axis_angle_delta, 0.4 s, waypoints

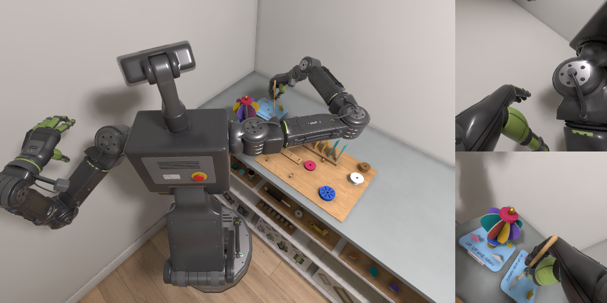R 427 -353 179, 3 7 -100, 59 80 7, 0, tips 15 39 125, 22 55 125, 4 53 125, -10 43 55, -22 42 51. L 9 342 374, 69 14 -71, -73 17 -66, 96, tips 15 12 123, 21 -106 124, 4 -106 125, -13 -107 122, -28 -104 102. Base. Camera -441 -162 879, 61 3 -79, 0 -100 -4

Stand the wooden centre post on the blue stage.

right position: 7.4 -0.1 0.5; rotation: 0.38 0.35 -0.86 24.3; gripper: 0.0; thumb: 0.0 0.3 -0.1; index: 0.0 -0.1 0.0; middle: 0.0 0.0 -0.1; ring: 0.0 -0.1 0.0; little: 0.0 0.0 0.0
left position: 0.0 0.0 0.0; rotation: -0.51 0.86 0.05 0.1
base: 0.0 0.0 0.0
